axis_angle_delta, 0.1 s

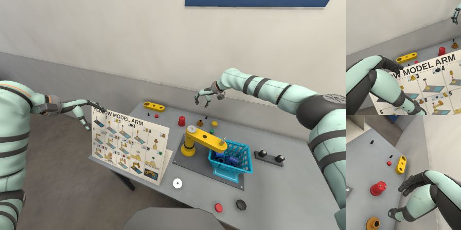R 630 -146 220, -1 0 -100, 58 82 0, 38, tips 13 14 105, 20 64 105, 5 65 105. L 419 309 309, -3 -42 -91, -100 9 0, 81, tips 13 10 103, 18 -89 104, 3 -90 105. Base. Head 2 40. Camera 115 3 631, 72 2 -70, 3 -100 0

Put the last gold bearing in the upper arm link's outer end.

right position: 1.9 -1.3 -1.9; rotation: -0.03 0.01 -1.00 9.5; gripper: 3.8; thumb: 0.0 0.0 0.0; index: 0.0 0.0 0.0; middle: 0.0 0.0 0.0
left position: 0.0 0.0 0.0; index: 0.0 0.0 0.0
base: 0.0 0.0 0.0
